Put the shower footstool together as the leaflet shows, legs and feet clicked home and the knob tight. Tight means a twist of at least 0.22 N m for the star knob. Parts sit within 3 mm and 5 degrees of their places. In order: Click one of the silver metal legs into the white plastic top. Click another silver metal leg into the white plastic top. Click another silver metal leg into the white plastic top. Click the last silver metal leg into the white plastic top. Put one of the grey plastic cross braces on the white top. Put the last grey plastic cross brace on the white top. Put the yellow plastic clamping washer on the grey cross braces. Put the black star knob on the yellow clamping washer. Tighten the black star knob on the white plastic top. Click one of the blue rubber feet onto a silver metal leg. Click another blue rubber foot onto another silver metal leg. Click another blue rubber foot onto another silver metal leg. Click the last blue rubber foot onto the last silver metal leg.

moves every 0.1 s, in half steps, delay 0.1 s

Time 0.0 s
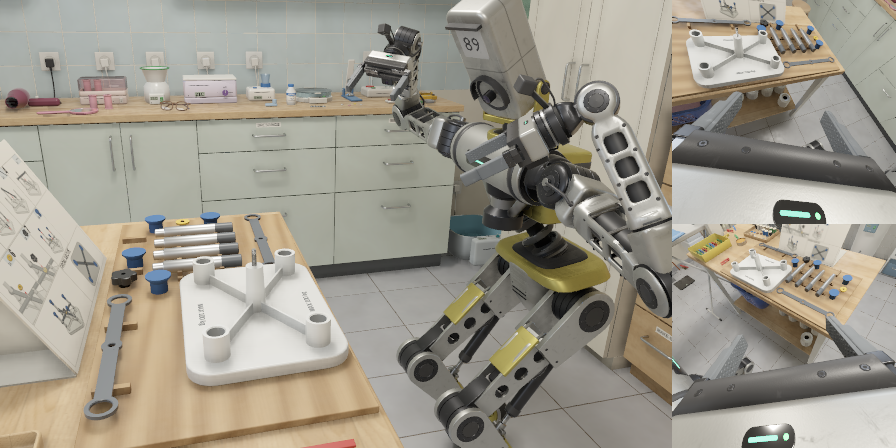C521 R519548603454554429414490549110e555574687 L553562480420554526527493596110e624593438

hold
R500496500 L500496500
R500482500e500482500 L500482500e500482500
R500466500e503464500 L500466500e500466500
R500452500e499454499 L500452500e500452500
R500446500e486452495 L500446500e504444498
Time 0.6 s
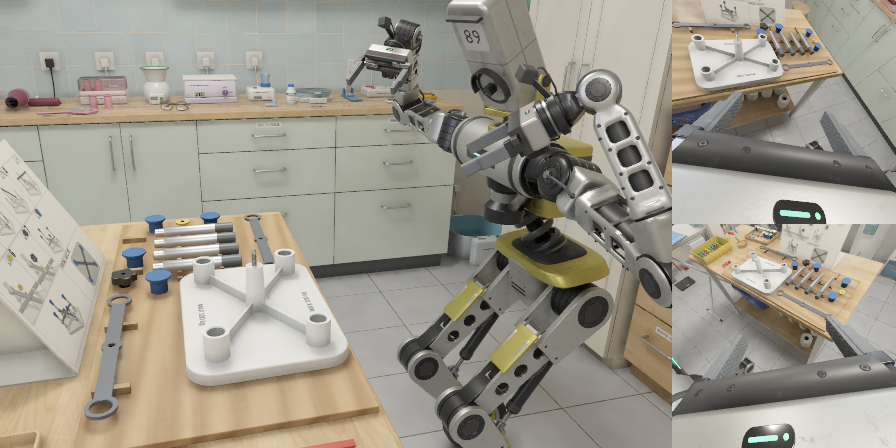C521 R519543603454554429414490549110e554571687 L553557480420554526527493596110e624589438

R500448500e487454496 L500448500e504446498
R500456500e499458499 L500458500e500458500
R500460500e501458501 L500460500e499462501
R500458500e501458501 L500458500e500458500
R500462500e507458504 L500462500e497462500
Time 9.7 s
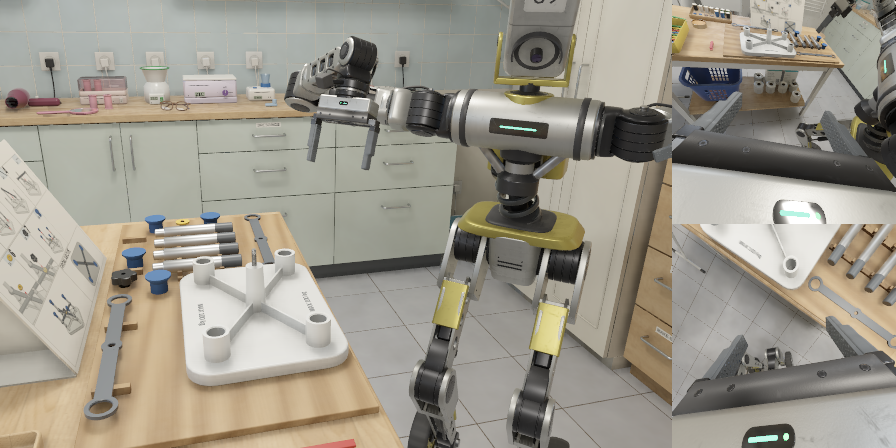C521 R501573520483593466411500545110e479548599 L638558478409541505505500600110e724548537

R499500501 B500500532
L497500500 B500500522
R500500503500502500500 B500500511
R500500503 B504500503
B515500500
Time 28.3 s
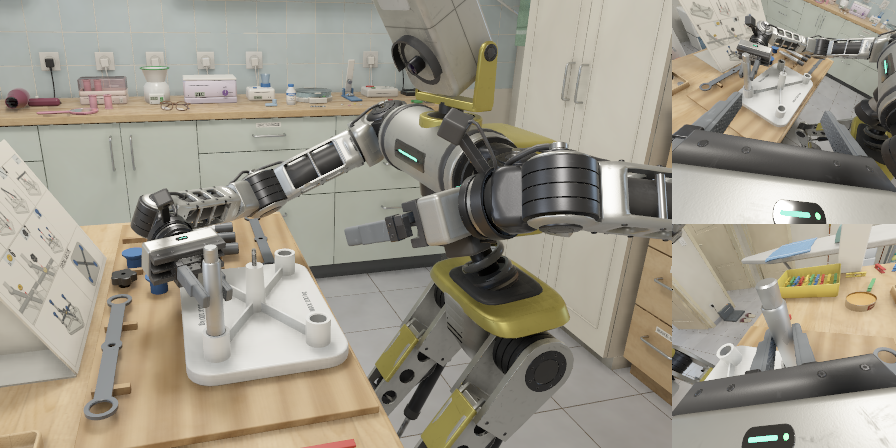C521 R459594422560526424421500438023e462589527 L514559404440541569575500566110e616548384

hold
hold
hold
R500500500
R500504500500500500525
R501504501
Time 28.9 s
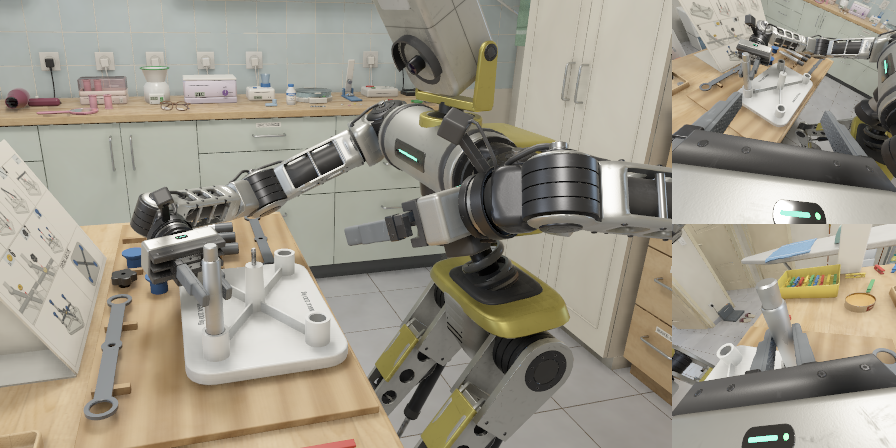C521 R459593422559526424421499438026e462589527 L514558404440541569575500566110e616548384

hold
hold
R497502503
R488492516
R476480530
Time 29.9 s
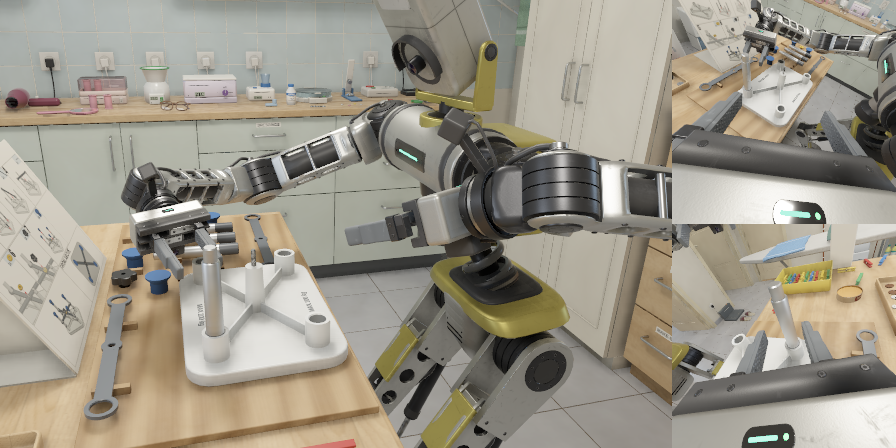C521 R450587435556530423419505442048e459585535 L514559405440541569575500566110e616548384

R483506546528522490500
R483510546531524490500
R483510546531524490500
R484512545529522488500
R484510545531522490500
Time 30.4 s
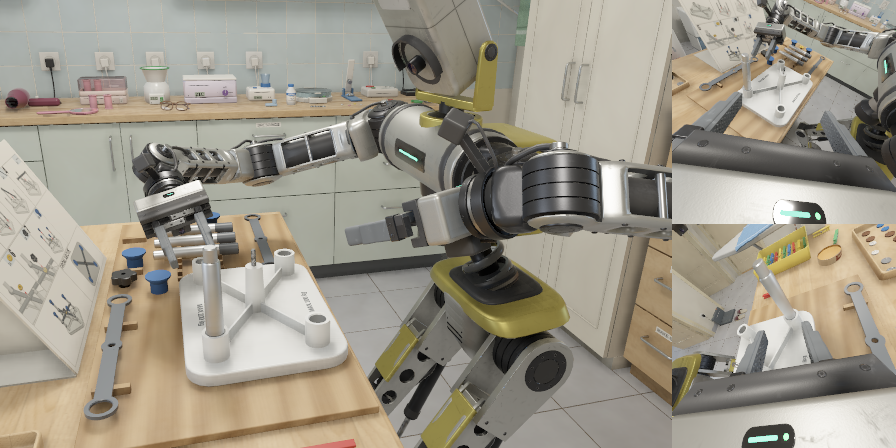C521 R445589447544546422410525464048e458580549 L514559405440541569575500566110e616548384

R484510548531522490500
R484510548531524490500
R484510548531524490500
R484510548531524490500
R484510548531522490500
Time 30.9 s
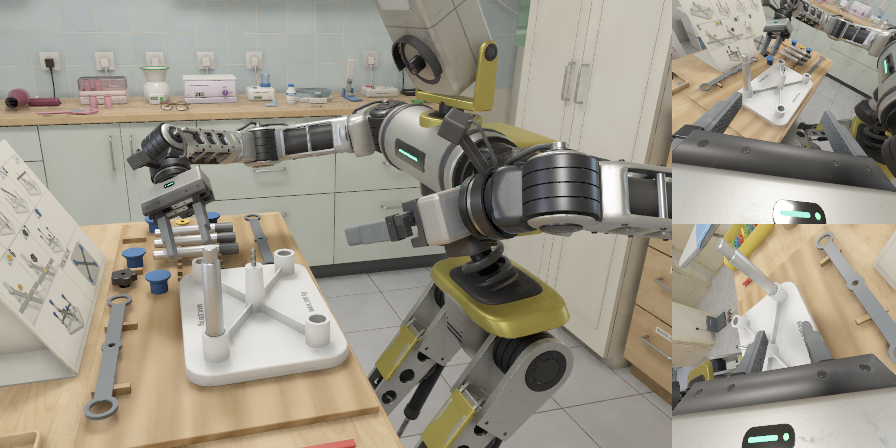C521 R441592460532563430408540494048e458573559 L514559405440541569575500566110e616548384

R486510549531522490500
R486508549531524490500
R484510550531524490500e502470518
R484510550531522490500e502468515
R484508550531522490500
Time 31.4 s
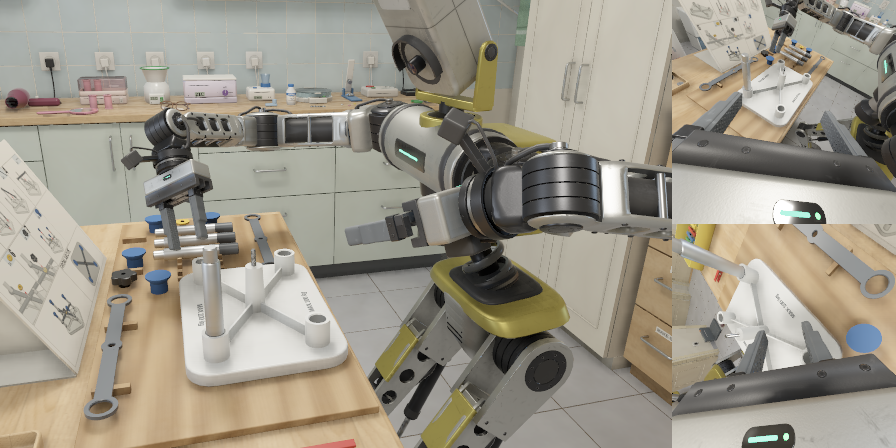C521 R437595473525578443415546525048e458565565 L514559405440541569575500566110e616548384

R486508549531524490500
R486508549531524490500
R487508550531524490500
R487508550531522490500
R487508550531522490500
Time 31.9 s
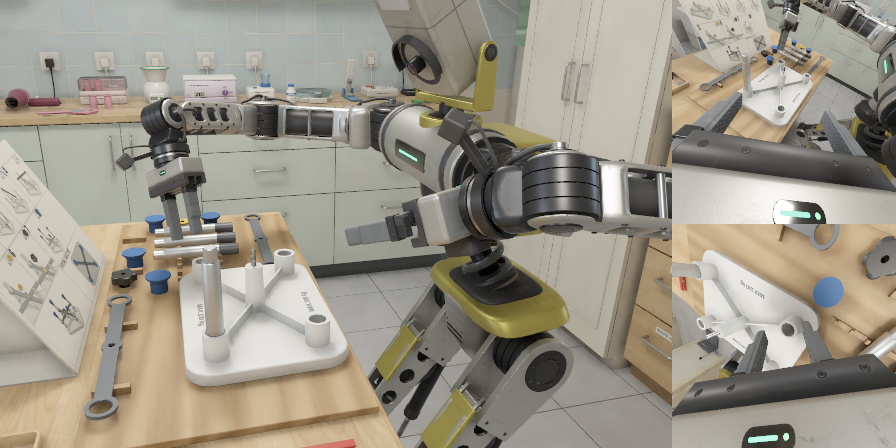C521 R433597486523590462428542555048e459559568 L514559405440541569575500566110e616548384

R487508550531524490500
R489508552531524490500
R489506552531522490500
R489506549531522490500
R489506549531524490500
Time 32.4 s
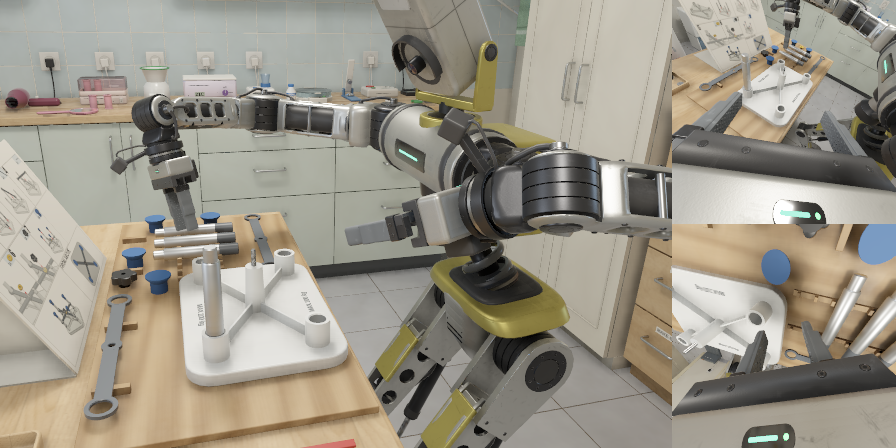C521 R429599500525595483446529579048e459555567 L514559405440541569575500566110e616548384

R489504552531524490500
R489506552531522490500
R490508547528522490500
R491510543526520491500e497484489
R494512537522516493500e497482489
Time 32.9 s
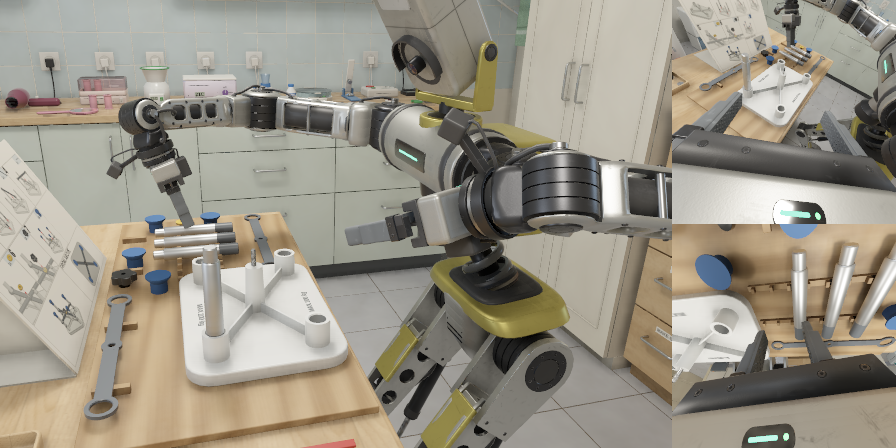C521 R426600513533594502467509594048e458553565 L514559405440541569575500566110e616548384

R496514526515512495500e497490492
R498516514508506497500
R499514507504502498500
hold
hold
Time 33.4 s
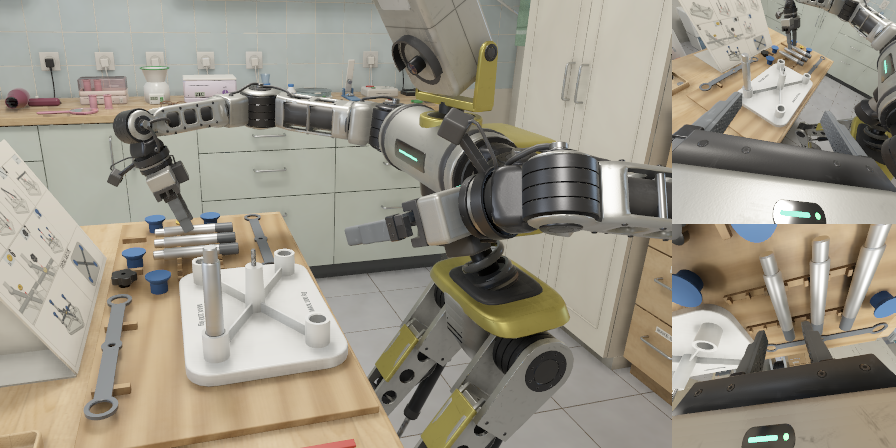C521 R426604518537593510474500597048e457551563 L514559405440541569575500566110e616548384

hold
R499516499
R499534499
R500550500
R500554500
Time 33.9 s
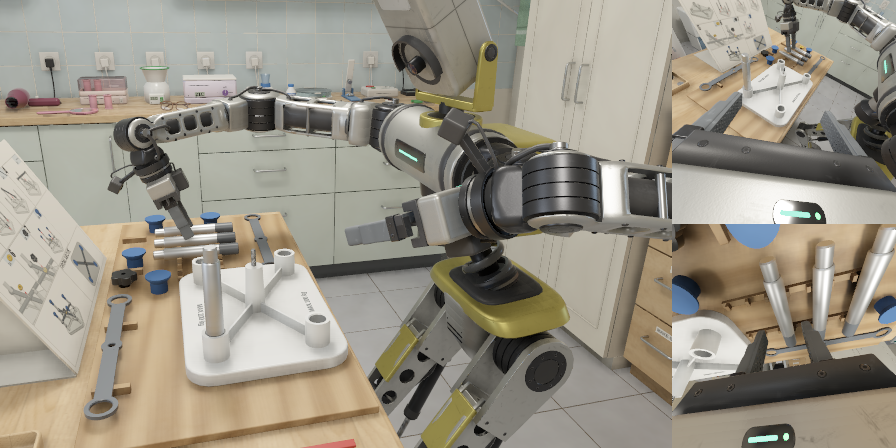C521 R425609518537593510474500596048e457553563 L514559405440541569575500566110e616548384

R500554500
R500548500
R501534501
R500522500
R500512500
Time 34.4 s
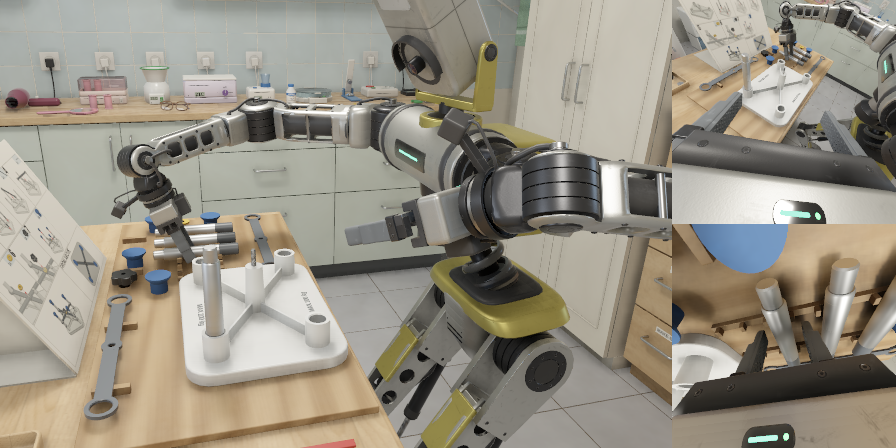C521 R426621518537593510474500596048e457559562 L514559405440541569575500566110e616548384

hold
hold
R500500500500500500460
R500500500500500500460
R500500500500500500460
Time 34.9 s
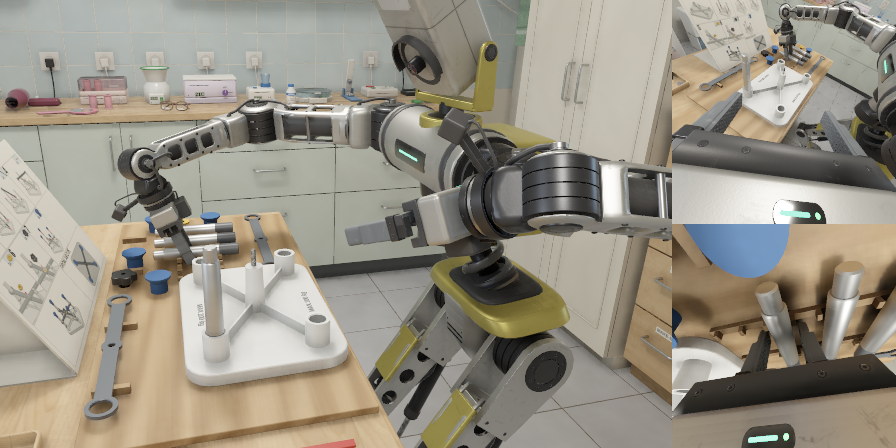C521 R426622518537593510474500596026e457559562 L514559405440541569575500566110e616548384

hold
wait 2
R500488500
R501472499
R503456494497498503500
R508448488495496503500
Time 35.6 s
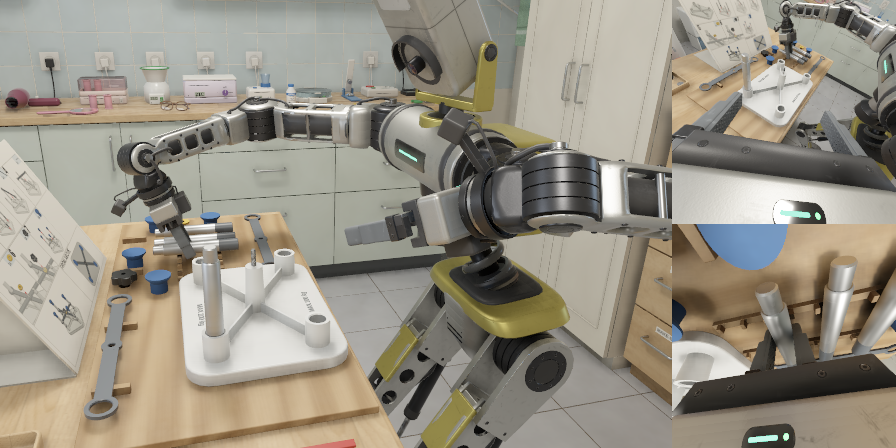C521 R426618518536593509474500596023e457558563 L514559405440541569575500566110e616548384

R517444478489492506500
R525446466484486509500
R533450454480482514500
R538456446475480516500
R542458444473478516500
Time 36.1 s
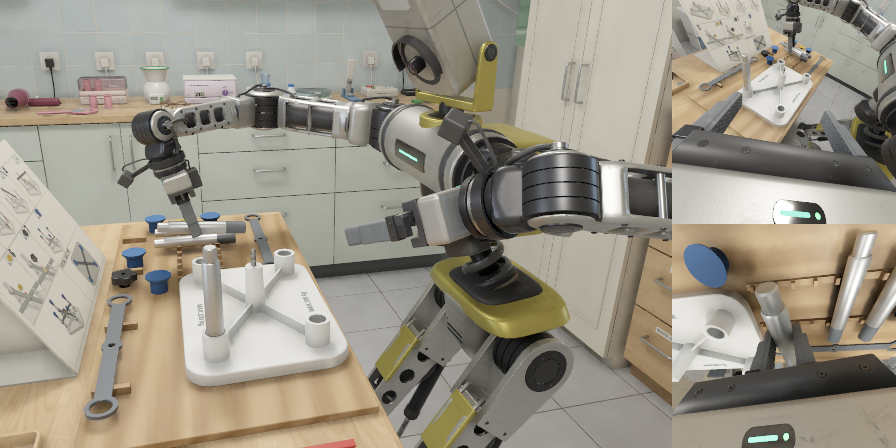C521 R432604509527596500462510592023e459553568 L514559405440541569575500566110e616548384

R542458444471478517500
R542458441471478517500e509484516
R542460441473478516500
R542464441473478516500
R542468441473478516500
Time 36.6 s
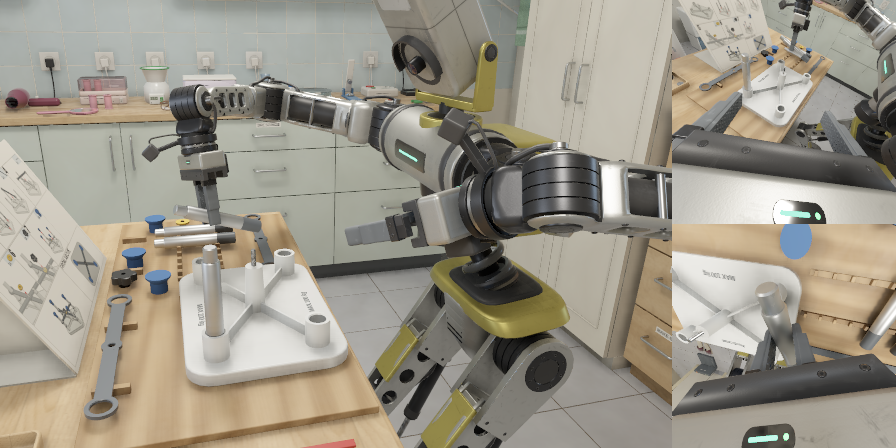C521 R443593494513597479442525577023e461550572 L514559405440541569575500566110e616549384

R544472442473478516500
R544476442471478517500
R544478442471478517500
R544476442471478517500
R545476441473476516500
